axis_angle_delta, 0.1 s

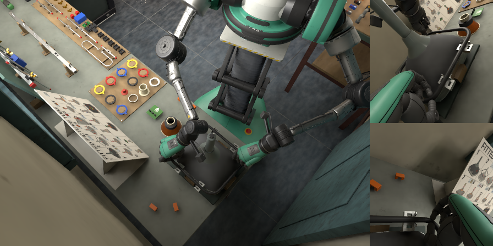R 618 -102 79, 1 0 -100, 69 -72 0, 0, tips 17 35 106, 19 56 108, 6 45 62, -10 43 56, -22 41 51. L 491 150 75, 0 -1 -100, -67 74 0, 1, tips 18 -34 106, 19 -56 107, 6 -45 63, -10 -43 56, -22 -42 51. Base. Camera 927 114 1152, -40 -20 -90, -44 90 0

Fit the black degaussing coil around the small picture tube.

right position: 0.1 0.1 -0.2; rotation: 0.34 0.81 0.47 0.1; gripper: 0.0; thumb: 0.0 0.3 -0.2; index: 0.0 -0.4 -0.2; middle: 0.0 -0.1 0.1; ring: 0.0 -0.1 0.0; little: 0.0 0.0 0.0
left position: 0.1 0.0 -0.2; rotation: 0.72 0.63 0.30 0.2; gripper: 0.0; thumb: 0.1 -0.3 -0.1; index: 0.0 0.2 -0.1; middle: 0.0 0.0 0.0; ring: 0.0 0.0 0.0; little: 0.0 0.0 0.0
base: 0.0 0.0 0.0
